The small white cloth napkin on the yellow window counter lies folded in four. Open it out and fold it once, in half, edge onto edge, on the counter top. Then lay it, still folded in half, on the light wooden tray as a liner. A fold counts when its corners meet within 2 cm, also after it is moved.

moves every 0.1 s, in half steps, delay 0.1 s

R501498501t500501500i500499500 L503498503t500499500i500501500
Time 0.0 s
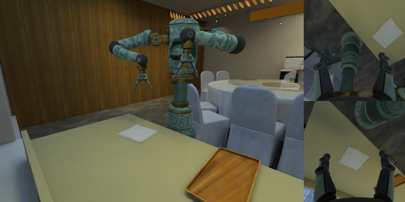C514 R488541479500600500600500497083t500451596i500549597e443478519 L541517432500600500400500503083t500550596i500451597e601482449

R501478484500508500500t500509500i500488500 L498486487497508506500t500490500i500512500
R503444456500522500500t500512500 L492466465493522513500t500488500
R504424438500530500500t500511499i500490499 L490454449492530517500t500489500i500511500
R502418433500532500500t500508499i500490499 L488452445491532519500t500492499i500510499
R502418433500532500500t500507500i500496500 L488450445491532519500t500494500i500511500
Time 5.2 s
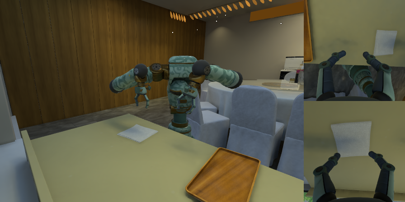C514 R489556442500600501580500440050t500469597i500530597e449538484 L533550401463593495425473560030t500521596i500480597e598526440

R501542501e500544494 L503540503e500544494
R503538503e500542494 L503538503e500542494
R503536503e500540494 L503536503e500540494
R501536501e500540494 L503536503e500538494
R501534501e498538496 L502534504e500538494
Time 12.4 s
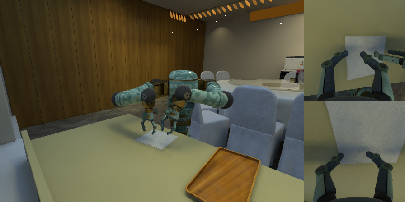C514 R495580422496600502580504440038t500476596i500525597e455551467 L513572405458590492428473564018t500515596i500485597e586546437

R437486485502500504500t500505500i500495500e490482510 L414516518493502507500t500495500i500505500
R446498488502500504500t500505500i500495500 L427522517493504507500t500496500i500505500
R464518491503500503500t500505500i500495500 L451534512t500490495i500515493
R481532496t500505500i500495500 L475540509t500499500i500502500
R494524500t500505500i500495500 L493528504t500491496i500514493
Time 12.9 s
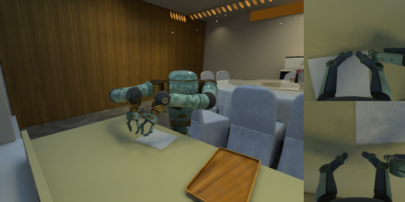C514 R479580418493600505580509441021t500485596i500517597e452547471 L491580409452587488432472567000t500505595i500497595e568550442

Rt500505500i500495500 L500508503t500503502i500496502
Rt500505500i500495500 Lt500502502i500497502
Rt500504500i500494500 Lt500502501
Rt500502500i500496500
Rt500509496i500485493 Li500499500
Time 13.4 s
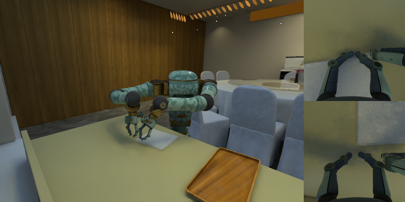C514 R478582418493600505580509441009t500491596i500511597e452548471 L490582409452587488431472567002t500507597i500494597e568550442

Rt500501500i500498499
Rt500509496i500487493
Rt500498501i500503502
hold
hold
R503504506t500496501i500504501 L506502505
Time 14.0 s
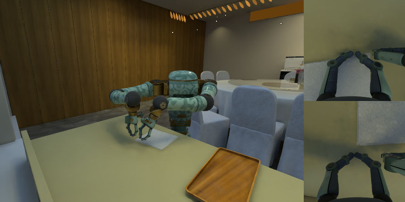C514 R478582418493600505580509441001t500494596i500506596e452548471 L490582409452587488431472567003t500507596i500493597e568550442

R505510510 L509508511
R506512514 L512512514
R505512515 L513512512
R503510511 L509510508
R502508504 L504508504
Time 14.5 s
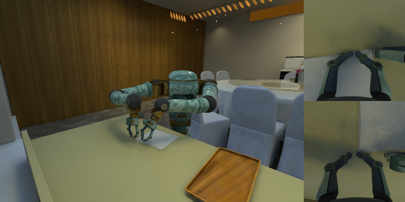C514 R479585420493600505580509441008t500490596i500509597e451548472 L492585411452587488431472567003t500507596i500493597e571552441

R501506501 L503506503
R503506503 L503504503
L503502503
hold
hold
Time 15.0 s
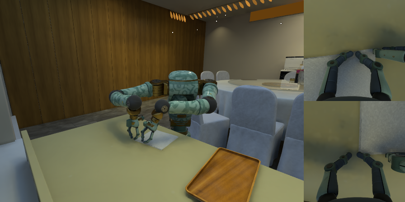C514 R479587420493600505580509441008t500490596i500509597e451549473 L492587411452587488431472567003t500507596i500493597e571554441

hold
hold
hold
R501496501
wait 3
R501500501 L501500501
R501502501 L501502501
R501504501 L501504501
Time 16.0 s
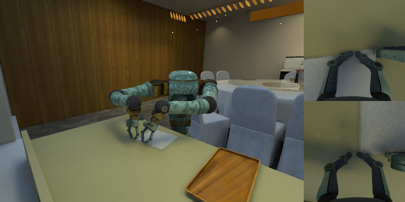C514 R479587420493600505580509441008t500490596i500509597e451549473 L492587411452587488431472567003t500507596i500493597e571554441

L501504501
R500502503 L500502503
L499502501
R501502501i500502501 L499504501
hold
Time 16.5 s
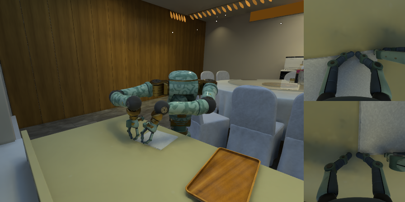C514 R479588420493600505580509441007t500490596i500508596e451549473 L492588411452587488431472567001t500507596i500495596e570554441

Li500497502
R500502503 Li500496502
Ri500504502 Li500495503
Li500494503
Ri500505502
Li500493503
hold
R501504501i500506503 Li500492503
R501508501
R500508503 Li500491503
R500508503i500508503 Li500491504
Ri500508504 L503500500
L508500497i500490504
Ri500509504 L514502494
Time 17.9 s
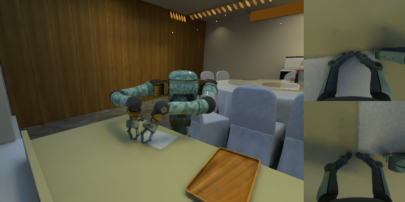C514 R479588420493600505580508441006t500490596i500507595e451550473 L491588411452587488432472567001t500507596i500495596e570554442

L521502492i500489503
Ri500510504 L528502488
L529502486
Ri500511505 L531502485i500488503
L531502485i500487504
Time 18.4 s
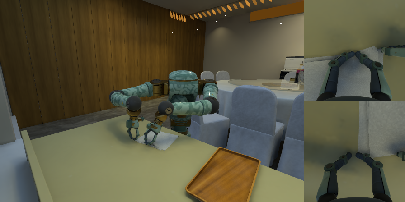C514 R479588420493600505580508441006t500490596i500507595e451550473 L497588408452587488432472567000t500507596i500496596e575554440

Ri500512505 L531502485i500486504
Ri500513505 L529502486
L522502491i500486504
Ri500514505 Li500485504
L506502500
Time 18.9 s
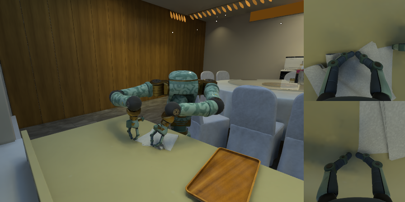C514 R479588420493600505580508441006t500490597i500507596e451550473 L503588404452587488432472567001t500507596i500495596e579555439

Ri500515505 Li500485504
Li500485504
R500504503i500516505 L504498501i500484504
R500496503 L504492501
R502488504i500516505 L507478498
R503482503 L514458491
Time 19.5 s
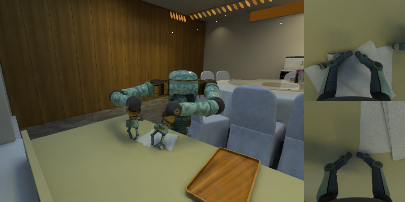C514 R479587420493600505580509441009t500490597i500510598e451549473 L503587404452587488432472567006t500507596i500490598e580554439

R503482503 L515458492i500501499
Ri500494498 L510476498i500510497
Ri500488496 Li500512497
Ri500488496 Li500509498
hold
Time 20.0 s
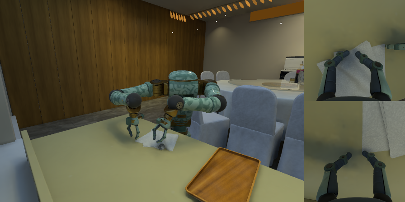C514 R479585420493600505580509441013t500490597i500514599e451549473 L505580402452587488431472567006t500507596i500490598e581551438

hold
R510496501499500499500t500494500i500505500 L518470495t500507500i500495499
R517496499497498497500t500492500i500508500 L536442490497500503500t500514500i500487500
R520496497496496496500i500507500 L541434506488504510500
R520496497496496496500 L540442527478508518500
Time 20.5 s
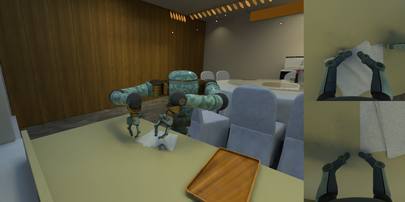C514 R480584420494600504580507441017t500486597i500514597e451549472 L509574401452587487432472567013t500513596i500489597e584548437

R518496498496498496500 L540450551467512524500
R518496498497498494500 L539456567463514528500
R520496499497496494500 L538458574461514530500
R518496498496496496500 L536458575461514530500
R511496500 L536458575463514528500
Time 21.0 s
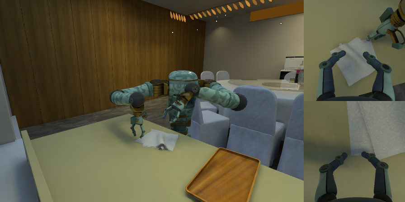C514 R485584419498600501582502443025t500482597i500518597e452549471 L519561413432567470445480581030t500521596i500480597e607550438

L536458575463514528500
L536458575461514530500
L533462570464514527500
L521476545478510515500
R501498501 L509490517492504506500
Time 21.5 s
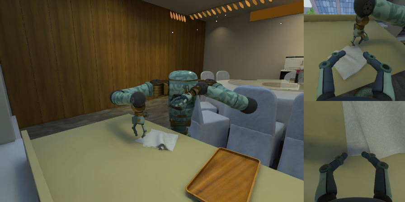C514 R487583418499600500583500444025t500482597i500518597e452549471 L529549434413532462460499591030t500521596i500480597e625557446

hold
hold
L500500503
hold
R503506500
R504520493501500499500
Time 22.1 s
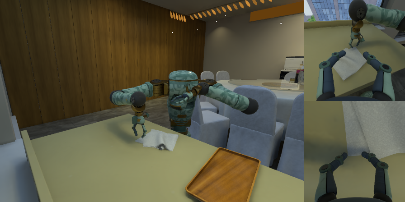C514 R487584418499600500583500444025t500482597i500518597e452549470 L529548434413530462460500592030t500521596i500480597e625557447

R504526490
R503518494
R503508500
hold
R500504503
hold
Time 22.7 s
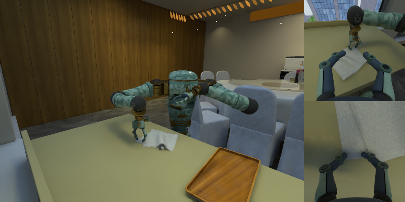C514 R487588416500600500583500444024t500482596i500517596e453551469 L529548434413530462460500592030t500521596i500480597e625557447

Ri500501501
Rt500505500i500496500
hold
Rt500505500
R502504504t500505500i500496500
Rt500504500
Rt500504501i500497501
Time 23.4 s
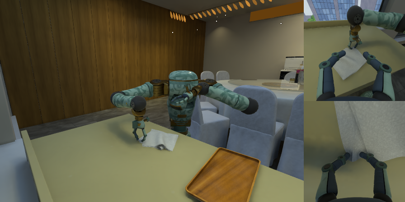C514 R487588416500600500583500444015t500488596i500513596e453551469 L529548434413530462460500592030t500521596i500480597e625557447

R500504503t500504501i500497501
Rt500504501i500497501
Rt500505500i500496500
Rt500505500i500496500
Rt500505500i500496500
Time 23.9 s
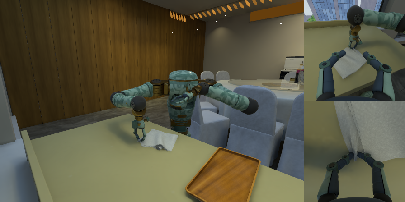C514 R487588417500600500583500444004t500495596i500509596e453551470 L529548434413530462460500592030t500521596i500480597e625557447

Rt500504500i500496500
Rt500499500i500496500
Ri500497500
R500500503t500516490i500478487
R500490503t500528476i500465465
R500474503t500533462i500463445
R502454504i500463446
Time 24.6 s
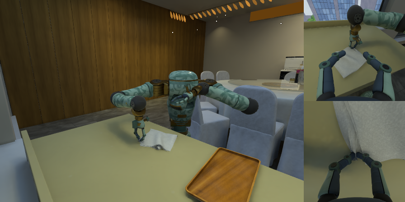C514 R487587416500600500583500444000t500497596i500507596e453551469 L529548434413530462460500592030t500521596i500480597e625557447

R502456504t500531463
R503476503t500531464i500463447
R501492501t500531465i500462448
Rt500531466i500462449
hold
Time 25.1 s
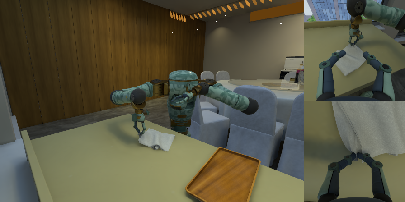C514 R487580417500600500583500444000t500498594i500507595e453548469 L529548434413530462460500592030t500521596i500480597e625557447

R501476501500490500500
R503434503500470500500e507470487
R506406503500456500500e508454486
R506398503500452500500e509442487
R506400503500450500500e511434488
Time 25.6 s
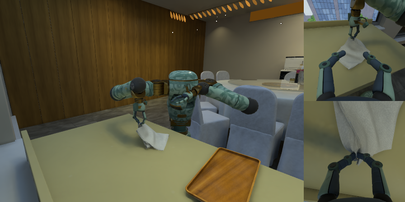C514 R488565417500600500594500465000t500498594i500507595e454543467 L529548434413530462460500592030t500521596i500480597e625557447

R506402503500448500500e512432493 Le500500500
R506406505500446500500e517434494
R506408505499446501500e521432495
R506410503500446500500e524432501
R506410503500446500500e530432500
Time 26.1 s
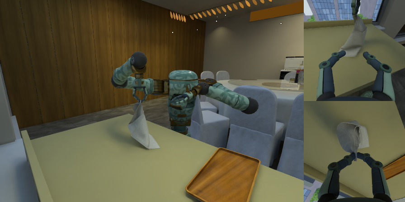C514 R489540417500600500599500514000t500498594i500507595e457524466 L529548434413530462460500592030t500521596i500480597e625557447

R506410503497446500500e531432505
R506412505496448499500e533432509
R506414505489450498500e529438516
R504418504476454497500e518450525
R503422506467458494500e508464527
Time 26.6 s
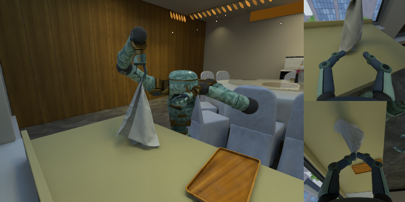C514 R490516417502600494581502558000t500498594i500507595e465506469 L529548434413530462460500592030t500521596i500480597e625557447

R503422506464458491500e505478521
R503422506464458491500e505484513
R503424506466460490500e506486508
R502442504474468492500i500463452
R502472504487484499500
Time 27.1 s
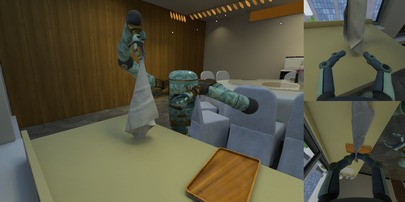C514 R490496418518592466555519581000t500498594i500506593e466500475 L529548434413530462460500592030t500521596i500480597e625557447

Ri500464454
Rt500532465
R501500501
hold
hold
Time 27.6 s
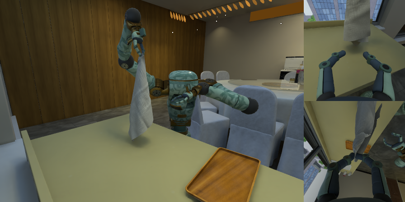C514 R491494418519591464552522583000t500497595i500505593e466499475 L529548434413530462460500592030t500521596i500480597e625557447

hold
hold
hold
hold
hold
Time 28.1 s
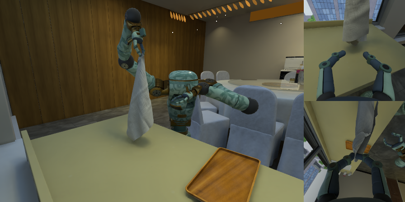C514 R491494418519591464552522583000t500497595i500505593e466499475 L529548434413530462460500592030t500521596i500480597e625557447

hold
hold
hold
hold
hold
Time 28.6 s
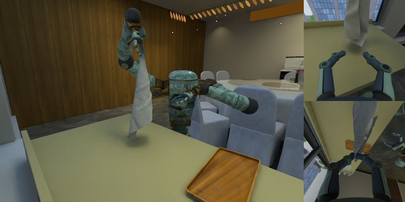C514 R491494418519591464552522583000t500497595i500505593e466499475 L529548434413530462460500592030t500521596i500480597e625557447

hold
hold
hold
hold
hold
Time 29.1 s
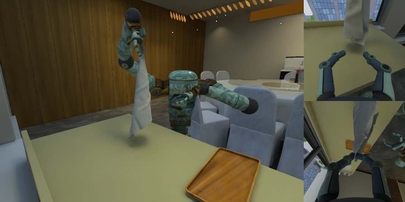C514 R491494418519591464552522583000t500497595i500505593e466499475 L529548434413530462460500592030t500521596i500480597e625557447

hold
hold
hold
hold
hold
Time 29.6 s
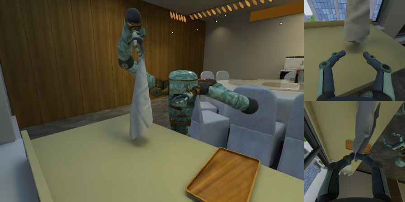C514 R491494418519591464552522583000t500497595i500505593e466499475 L529548434413530462460500592030t500521596i500480597e625557447

hold
hold
hold
hold
hold
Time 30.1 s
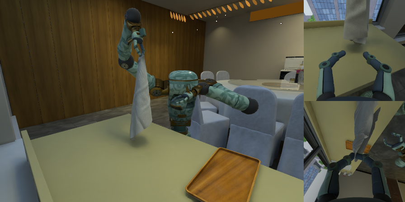C514 R491494418519591464552522583000t500497595i500505593e466499475 L529548434413530462460500592030t500521596i500480597e625557447

hold
hold
hold
hold
hold
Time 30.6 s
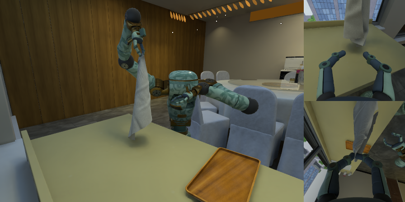C514 R491494418519591464552522583000t500497595i500505593e466499475 L529548434413530462460500592030t500521596i500480597e625557447

hold
hold
hold
hold
hold
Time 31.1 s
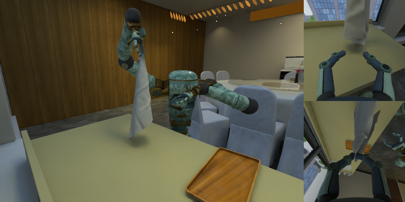C514 R491494418519591464552522583000t500497595i500505593e466499475 L529548434413530462460500592030t500521596i500480597e625557447

hold
hold
hold
hold
hold
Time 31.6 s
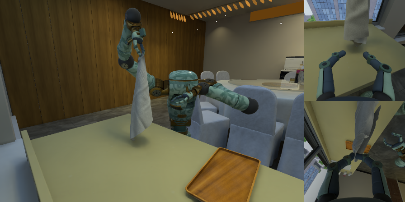C514 R491494418519591464552522583000t500497595i500505593e466499475 L529548434413530462460500592030t500521596i500480597e625557447

hold
hold
hold
hold
hold
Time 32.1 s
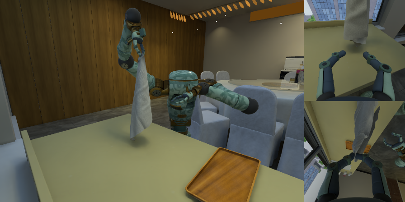C514 R491494418519591464552522583000t500497595i500505593e466499475 L529548434413530462460500592030t500521596i500480597e625557447

hold
hold
hold
hold
hold
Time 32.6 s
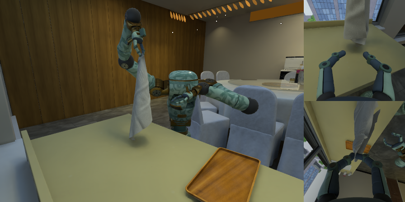C514 R491494418519591464552522583000t500497595i500505593e466499475 L529548434413530462460500592030t500521596i500480597e625557447

hold
hold
hold
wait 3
R502496504500510497500
R502496504500520494500
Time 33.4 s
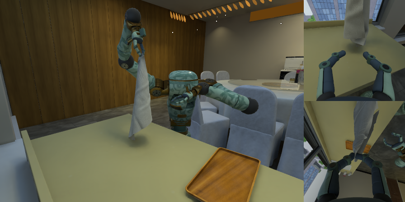C514 R491494418519591464552522582000t500497595i500505593e466499475 L529548434413530462460500592030t500521596i500480597e625557447

R503494503500532494500
R503492503498542493500
R503492503500552492500
R503494503500558492500e506488508
R503496503500560492500
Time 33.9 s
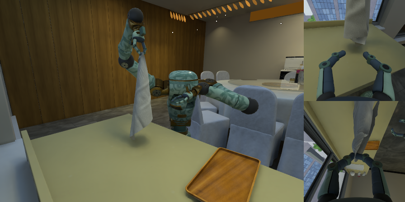C514 R491493418512590459577518561000t500497595i500505593e467498477 L529548434413530462460500592030t500521596i500480597e625557447

R503498503498560490500
R503500503500558489500
R503498503500556489500
R503498503500552492500e514486502
R503498503498546493500
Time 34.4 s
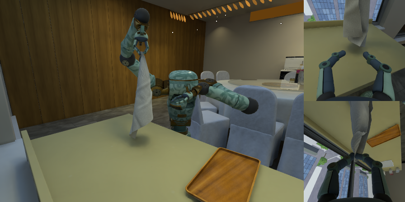C514 R491492418495590456599509507000t500497595i500505593e469494478 L529548434413530462460500592030t500521596i500480597e625557447

R502498504500536494500
R500498503501526496500
R501498501500514497500
hold
hold
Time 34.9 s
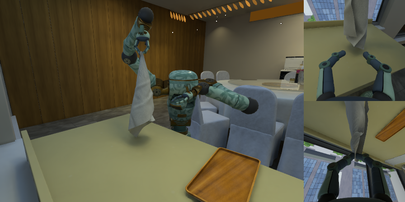C514 R491492418488590458598505482000t500497595i500505593e471493478 L529548434413530462460500592030t500521596i500480597e625557447

hold
hold
hold
hold
hold
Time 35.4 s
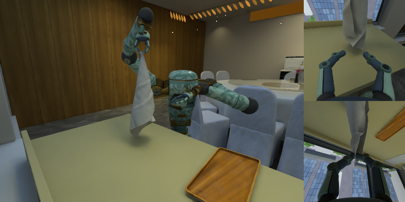C514 R491492418488590458598505482000t500497595i500505593e471493478 L529548434413530462460500592030t500521596i500480597e625557447

hold
hold
hold
hold
hold
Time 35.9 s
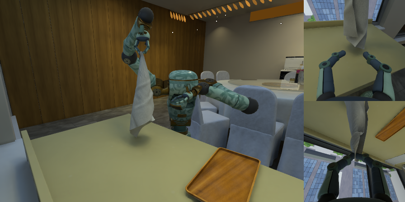C514 R491492418488590458598505482000t500497595i500505593e471493478 L529548434413530462460500592030t500521596i500480597e625557447

hold
L475498501503484494500t500498500i500503500
L448498497508466488500t500496499i500507498
L438498496511460488500t500487496i500520493
L439498498508460488500t500495499i500508498
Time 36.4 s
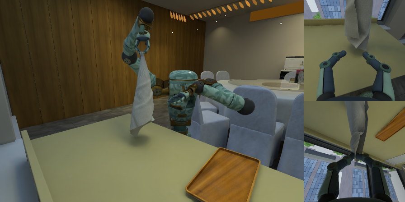C514 R491492418488590458598505482000t500497595i500505593e471493478 L524548434419535453450499586026t500519596i500482597e615556442

L442498498508460488500t500502501i500495501
L446498496508462488500
L459502491505474491500i500492502
L468508487503488497500
L478512482
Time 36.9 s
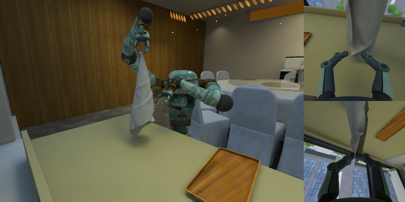C514 R490492418488590458598504482000t500497595i500505593e471493478 L509549432442547433424500565022t500517596i500484596e588550437

L482514481
L485514481
L487512482500500500500
L491506489
hold
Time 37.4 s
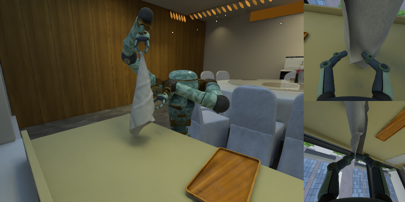C514 R491492418488590458598505482000t500497595i500505593e471493478 L503553426444547432423500564024t500518596i500483596e585552438

hold
hold
hold
hold
hold
